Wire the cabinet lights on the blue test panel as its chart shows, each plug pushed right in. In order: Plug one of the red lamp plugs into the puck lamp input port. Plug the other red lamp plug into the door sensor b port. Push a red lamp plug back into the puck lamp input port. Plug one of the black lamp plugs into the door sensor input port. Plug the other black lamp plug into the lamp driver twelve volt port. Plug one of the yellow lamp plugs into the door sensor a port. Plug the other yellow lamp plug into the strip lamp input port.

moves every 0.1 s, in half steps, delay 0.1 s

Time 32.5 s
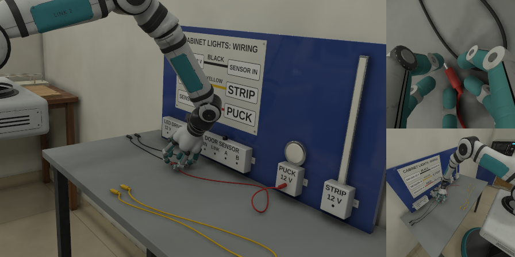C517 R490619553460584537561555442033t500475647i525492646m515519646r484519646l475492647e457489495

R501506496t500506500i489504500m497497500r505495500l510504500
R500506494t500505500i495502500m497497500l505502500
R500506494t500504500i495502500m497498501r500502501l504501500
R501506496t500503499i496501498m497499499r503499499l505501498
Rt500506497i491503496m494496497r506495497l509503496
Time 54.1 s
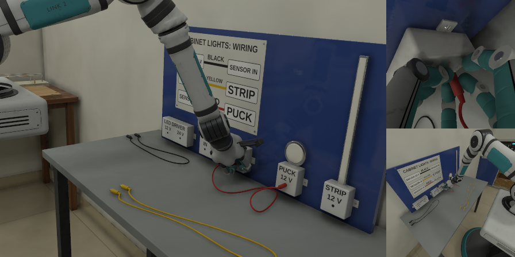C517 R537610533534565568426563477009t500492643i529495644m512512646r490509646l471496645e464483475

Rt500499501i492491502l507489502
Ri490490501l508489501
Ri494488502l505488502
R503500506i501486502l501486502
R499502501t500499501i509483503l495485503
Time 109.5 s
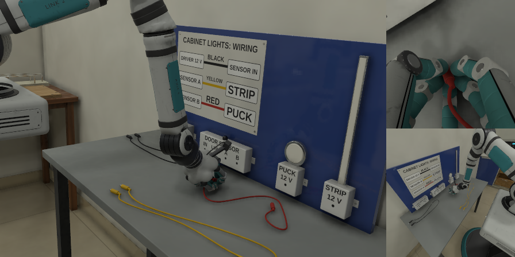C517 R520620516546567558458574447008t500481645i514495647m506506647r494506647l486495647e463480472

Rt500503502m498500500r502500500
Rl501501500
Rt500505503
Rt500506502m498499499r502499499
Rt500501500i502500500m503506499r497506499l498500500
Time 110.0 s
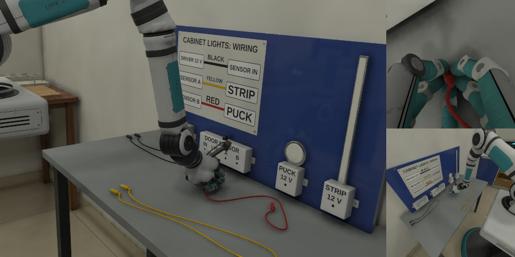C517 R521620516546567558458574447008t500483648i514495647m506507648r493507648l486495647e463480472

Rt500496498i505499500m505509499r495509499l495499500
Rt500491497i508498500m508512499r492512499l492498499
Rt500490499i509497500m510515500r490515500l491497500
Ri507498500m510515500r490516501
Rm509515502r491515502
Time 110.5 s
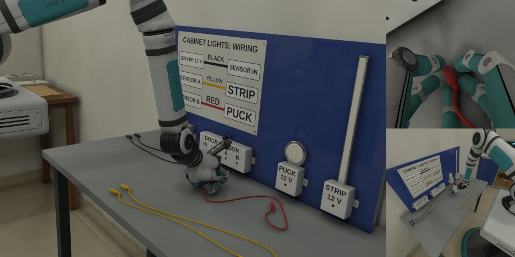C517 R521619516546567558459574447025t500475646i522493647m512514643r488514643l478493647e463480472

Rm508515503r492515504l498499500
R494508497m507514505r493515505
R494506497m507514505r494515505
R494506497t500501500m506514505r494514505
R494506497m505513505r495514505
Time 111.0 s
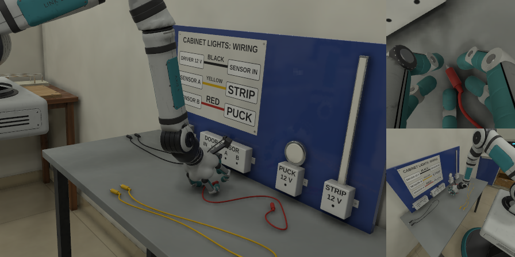C517 R521618517546567558458574447037t500473646i525492647m517521644r484520644l475492647e462479472

R493506496
R493504496m503511504r496512504
R496504496m502510504r497511504
R496502496m501509504
R496496496497498503500m500509503r498509504
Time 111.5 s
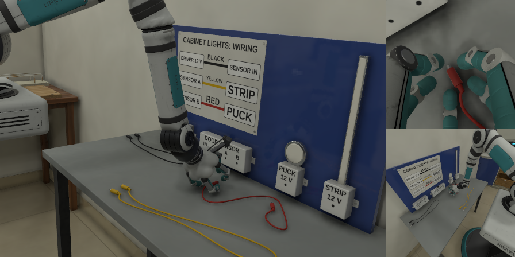C517 R521617517546567558459574447040t500474646i525492647m518523647r482523647l475492647e462478472

R497490497493494505500m500508502r499508503
R500484497490490508500m499506501r500506502
R501478499485488511500m499502501r501503501
R503474497482486511500m499494499r502495499
R501474499482486511500m498491497r502491497
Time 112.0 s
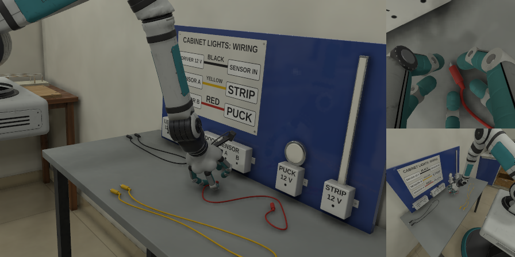C517 R521613516537575555458566438048t500474646i525492647m517530650r482531650l475492647e459473472

R501478499484486512500r502492497
R503482497485488511500m499496498
R503490497489494506500r501498499
R500496500496498502500m500499500
hold
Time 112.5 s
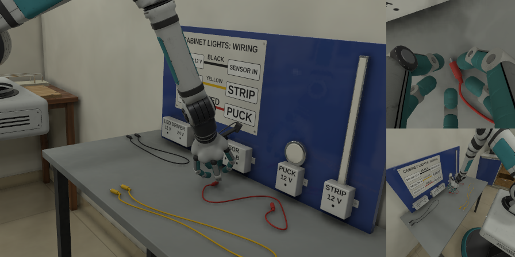C517 R521610516526584547460554426037t500474646i525492647m516522646r484522647l475492647e456469472

hold
R500518508500508500500t500498500i502499500m501501500r499501500l499500500
R499538516500516500500
R496540513500512500500
R497528503
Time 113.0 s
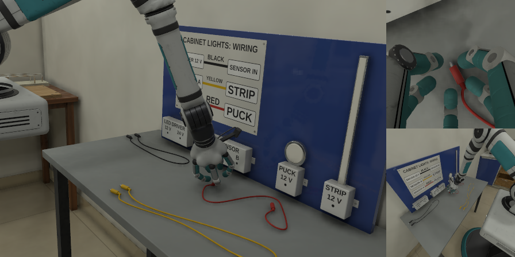C517 R521615518529584546455554429039t500473646i526491647m516522647r484522647l474492647e457472474

R499516499
R500508497
R499504499
hold
hold
R499504499t500501501i498501500m499500501r501500501l502501500
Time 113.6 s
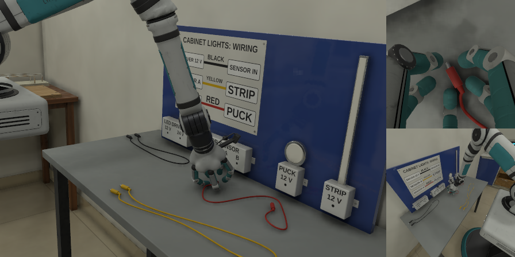C517 R521618518529584545455554429038t500472646i526491647m516521646r484521646l474492647e459475476

R497506494t500505501i495502500m497497501r503497501l506502500
R497506494t500508500i492503500m495495501r505495501l509503500
R496508496t500510500i490503500m494494501r506494501l510503500
R496508496t500506499i494502499m497497500r504497500l506502499
R496506496t500506499i494502499m496497500r504497500l506502499
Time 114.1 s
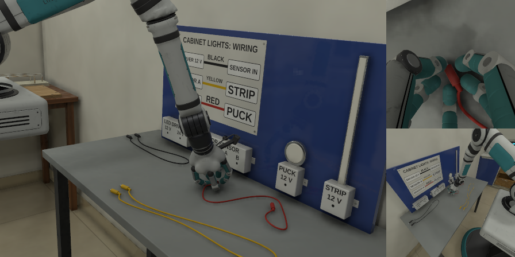C517 R521619517529584545455554429022t500480647i520494647m512514646r488514646l482494647e459475475

R497506497i495502498m497499499r503499499l505501498
R496506496t500510494i485505491m490490492r510490492l515505491
R498506496t500518489i475508483m483482484r516482484l525508482
Rt500515490i479507485l522508484
Rt500510494i487505491m488488490r511488490l514506490
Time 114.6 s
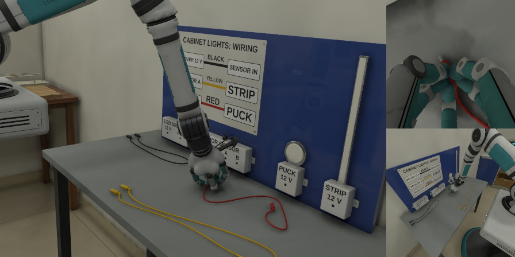C517 R521621517530584546455554429008t500488644i509496643m510508644r491508644l491496644e460476475

Rt500505498i493503496m491494495r508493495l509504495
Rt500501500i499501499m495499498r504498498l503502498
Ri499501500l503501499
Ri509498503l490498502
Rt500502499i509498501l492498500
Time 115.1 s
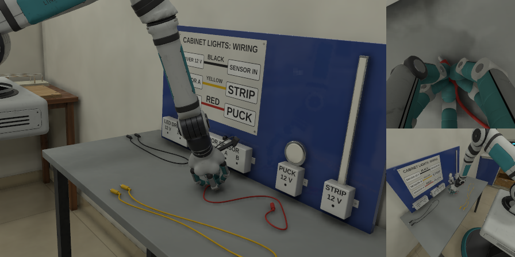C517 R521620517530584546455555430009t500488645i510496644m511508645r491509645l490496644e460476475

Ri508498501l492498500
Ri509498501l491497501
Ri510497502m494499498r505498498l490497502
hold
hold
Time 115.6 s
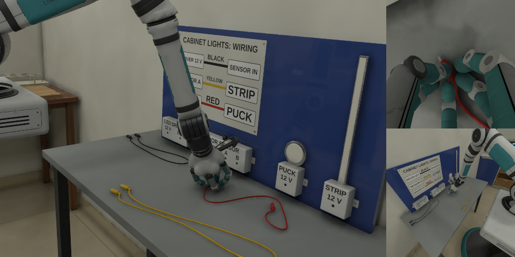C517 R521620517530584546455555430009t500488645i522492646m510508645r491508644l478492646e460476475

hold
Rl499500500
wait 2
R497500500
R497496500
R499492499
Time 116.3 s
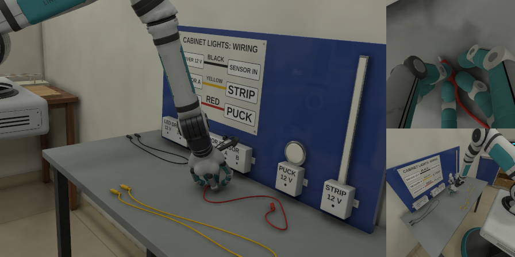C517 R521620517530584546455554429009t500488645i527491647m510508645r491508645l473491647e460476475

R499486499
R497480497
R497478497
R499474499
R500472500
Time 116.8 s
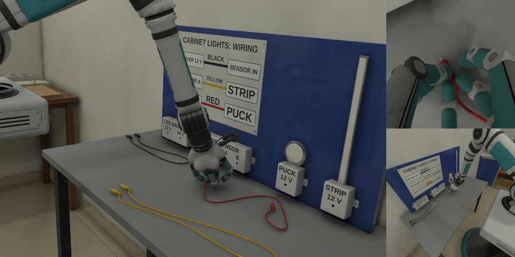C517 R520616516530584545455554429008t500489644i527491647m510508645r491508645l473491647e458473474

R499470499
R499470499
R499482499
hold
hold
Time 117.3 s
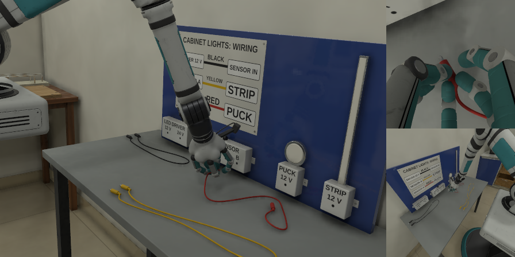C517 R520610517529584545455554429008t500489644i527491647m510508645r491508645l473491647e455468474

R499498499
hold
R502490504503504500500
R506478511506508503500
R509478517510514504500
R512488516516522506500
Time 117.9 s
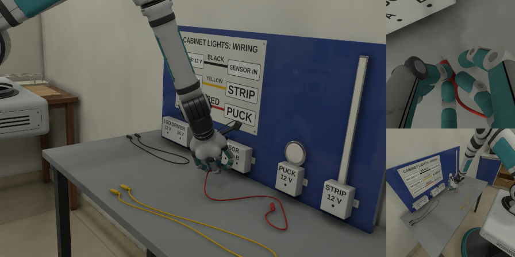C517 R522608518530583547451556433008t500489644i527491647m510508645r491508645l473491647e454467474

R511496515519530509500
R511500512519532509500
R512502514520530508500
R513504515520530508500
R518506516516524506500
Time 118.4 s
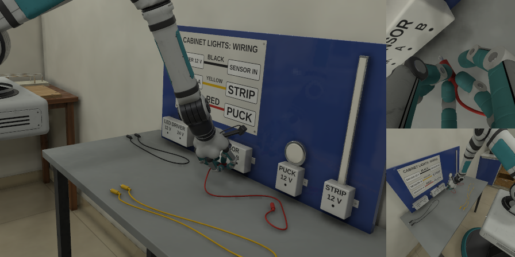C517 R525607523537577551432561459008t500489644i527491647m510508645r491508645l473491647e455469475

R522510523509512502500
R522508520503504500500
R510502509
hold
hold
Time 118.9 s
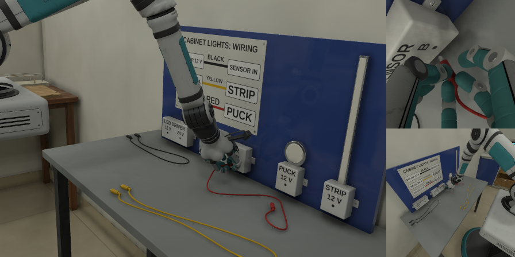C517 R530609527540575552427561469008t500489644i527491647m510508645r491508645l473491647e457473477

R499498499
R500500500
R504502504501500499500
R507502507
R509500508
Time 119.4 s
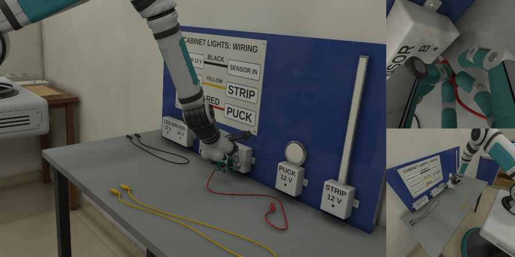C517 R531610528541575553428561469008t500489644i527491647m510508645r491508645l473491647e458474478

R507498507
R504498504
R504498504
R504498504
R504498504
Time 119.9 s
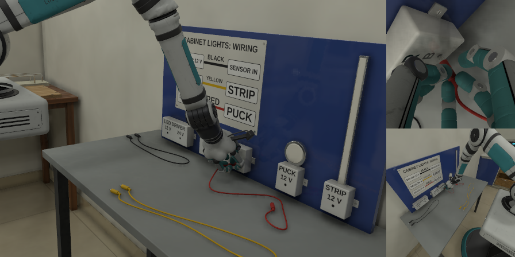C517 R533610530541575553428562469008t500489644i527491647m510508645r491508645l473491647e458475479

R506496503
R506496503
R504496504
hold
hold
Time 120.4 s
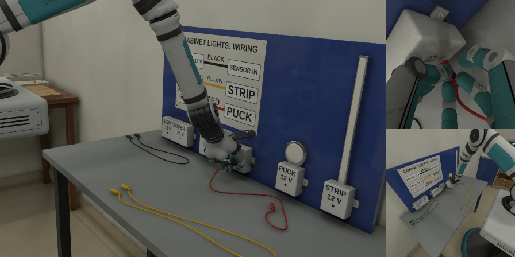C517 R533610530540575553427561469008t500490644i527491647m510509645r491509645l473491647e458476479

hold
R504496501504502496500
R504496501507502493500
R506494503508502488500
R506494503509504487500
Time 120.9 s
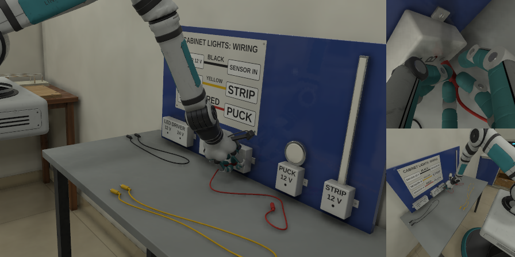C517 R534610530543572554429564471009t500490644i527491647m511509645r491510645l473491647e459476479

R506494503509504487500
R507496504507504490500
R507496504504502493500
hold
R509494505
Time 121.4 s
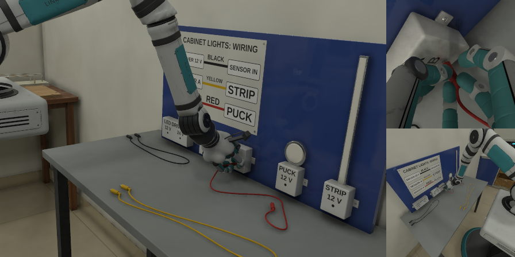C517 R534609530550566556434571476010t500490644i527491647m511510646r491511645l473491647e459477479

hold
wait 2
R509494508
R510494509
R513494509
hold
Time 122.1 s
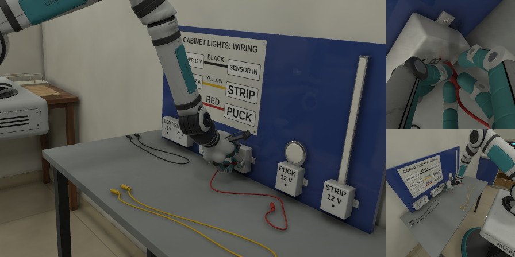C517 R534609531550566556433571476011t500490644i527491647m511511646r491511645l473491647e459477479

hold
hold
hold
R499498499t500488503i495502500m503508501r495508501l505502500
R491500492t500484503i498501500m505513501r492512501l502501500
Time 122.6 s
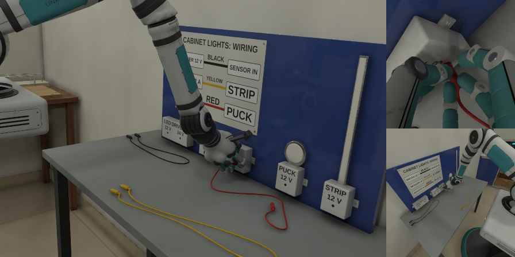C517 R535609531550566556434571476011t500489644i527491647m511511646r491512646l473491647e459477479

R485502489m506514501r491513501
R484500488m504507500r493511501
R488496489m501500500r499502501
R491492489r502498500
R492486490r503496500
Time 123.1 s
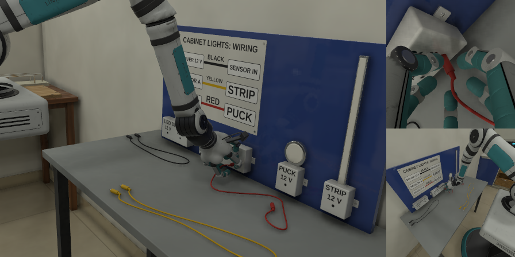C517 R532609529551565557434571477040t500474647i525492647m516523647r482525647l475492647e459476479

R491482486
R485472478
R479464470m500499500r501498499
R477456460501496499500
R482456451501492499500
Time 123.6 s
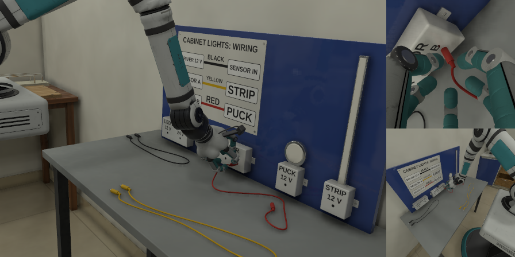C517 R528602523551565557434572476036t500474647i525492647m516521647r485521647l475492647e456470475

R507466436503482497500r499500500
R533480425503474494500
R547496424500468494500r500501500
R549504434497464494500
R545506444495464493500
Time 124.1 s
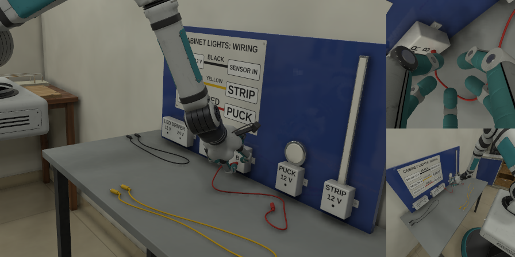C517 R534597506540563567444575464036t500474647i525492647m516521647r485521646l475492647e457468461

R542504451491464492500
R539502454487466494500
R537500456484468494500
R535502459484468494500
R533504460481468494500
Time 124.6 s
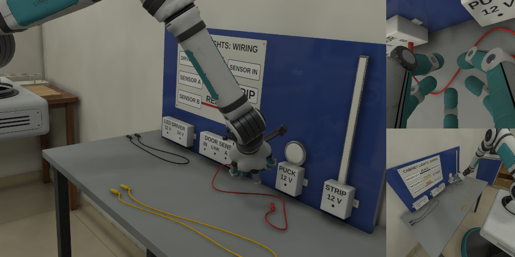C517 R545598493521568570464572441036t500474647i525492647m516521647r485521646l475492647e464478451

R536508463478470494500
R538512470476472494500
R539522481476474494500
R539530492477476495500
R534538504484482497500
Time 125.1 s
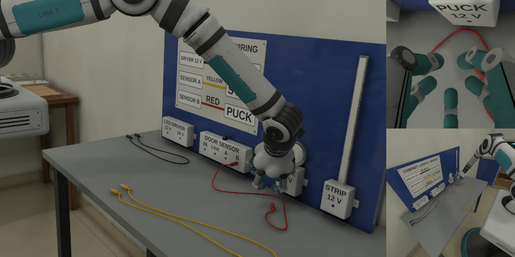C517 R556603485507581559486559420036t500474647i525492647m516521647r485521646l475492647e469489450

R527536509491492498500
R513522506497498497500
hold
hold
hold
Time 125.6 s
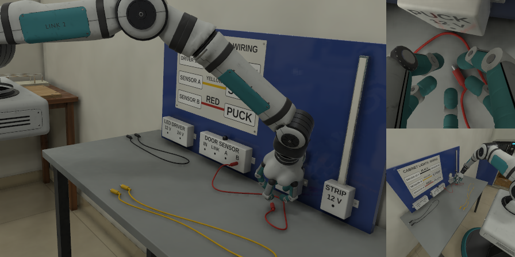C517 R561610486505584554492554416036t500474647i525492647m516521647r485521646l475492647e473500452

R499498501
hold
R496508499t500499500i502500500m501501500r499501500l498499500
R493528493500498500500
R493538493
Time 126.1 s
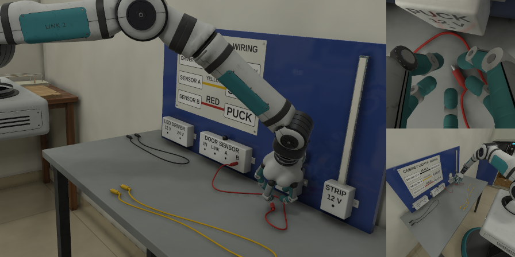C517 R560611486505584554492554416037t500473647i526492647m516521647r485522646l474492647e473501452

R496532496m500501500
R497520500
R497512500
R497506500
R497502500
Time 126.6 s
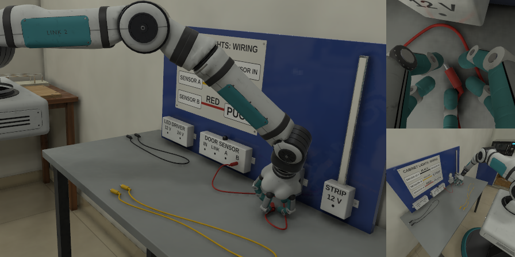C517 R560618485505584554493555416038t500473647i527492647m516522646r484522646l473491647e474507452

hold
hold
R496502499t500504500i496501500m498499501r501499501l504501500
R494504495t500508500i492502500m496496501r503496501l507502500
R494506495t500510500i490503500m494494501r505494501l510503500
R496506496i489503499m494493500r507493500l511504499
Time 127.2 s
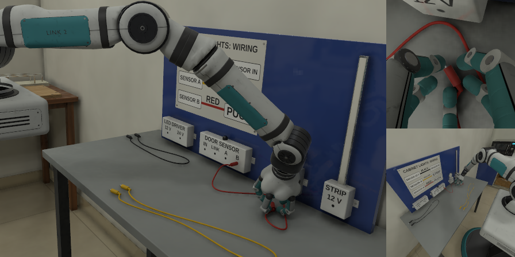C517 R560619484505584554493554416028t500478647i522493647m514517646r486518646l478493647e474507451

R497506497t500506499i494502499m497497500r504497500l506502499
R497506497t500505499i495502499m497497500r504497500l505502499
R497506497t500503498i496501497m496498498r503498498l504501498
R497506497t500508496i487504493m491492494r509492494l512504494
R497504497t500513492i480507487m486486487r514486488l519506487
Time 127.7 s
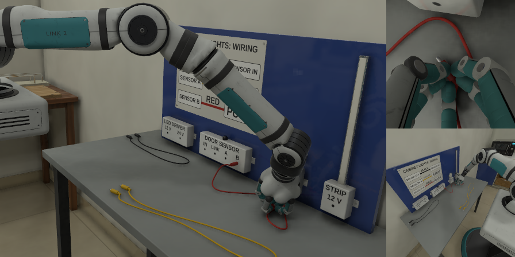C517 R559620483505584554493554416010t500487645i512495645m510509645r490509645l487496645e474508451

Rt500511494i484506490m488488490r512488491l516506490
Rt500506497i491504495m492494495r507494495l508503495
Rt500501500i497502499m495498498r503499499l502501499
hold
Rr504498498
